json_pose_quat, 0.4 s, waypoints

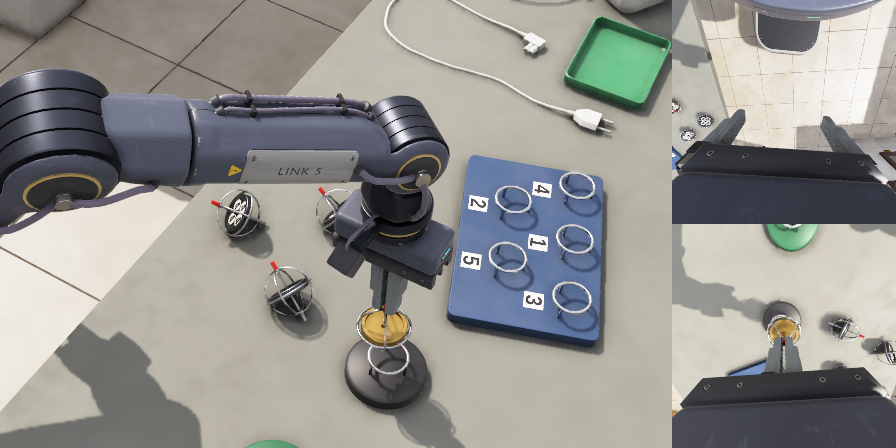R 496 -586 140, 0 -5 -100, -14 99 -5, 4. L 372 -9 310, 0 0 -100, 0 100 0, 110. Camera -130 -923 1080, 54 36 -76, 61 -79 7
{"right": {"position": [0.496, -0.586, 0.140], "rotation": [0.004, 0.069, -0.997, 0.025], "gripper": 0.004}, "left": {"position": [0.372, -0.009, 0.310], "rotation": [0.001, 0.000, -1.000, -0.001], "gripper": 0.110}}

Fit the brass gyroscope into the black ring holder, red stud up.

{"right": {"position": [0.501, -0.597, 0.133], "rotation": [-0.004, 0.068, -0.998, 0.004], "gripper": 0.000}, "left": {"position": [0.372, -0.008, 0.310]}}
